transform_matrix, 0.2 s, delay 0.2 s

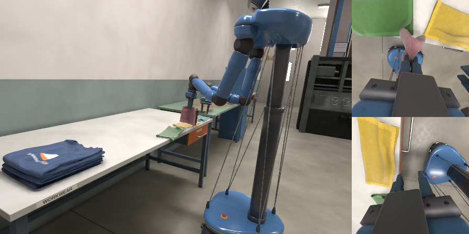R 443 -217 938, 7 0 -100, -95 -32 -7, 38. L 486 4 998, 7 0 -100, 1 -100 0, 9. Base. Camera -218 1555 1266, 46 -86 -20, -87 -48 7
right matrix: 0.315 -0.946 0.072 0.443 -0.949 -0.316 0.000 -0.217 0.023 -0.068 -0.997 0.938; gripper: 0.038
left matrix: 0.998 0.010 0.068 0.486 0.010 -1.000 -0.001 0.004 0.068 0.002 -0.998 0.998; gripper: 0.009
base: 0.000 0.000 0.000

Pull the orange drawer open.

right matrix: 0.315 -0.946 0.072 0.443 -0.949 -0.316 -0.001 -0.217 0.024 -0.068 -0.997 0.938
left matrix: 0.998 0.008 0.068 0.486 0.008 -1.000 -0.003 0.005 0.068 0.003 -0.998 0.998; gripper: 0.005
base: -0.016 -0.078 0.000
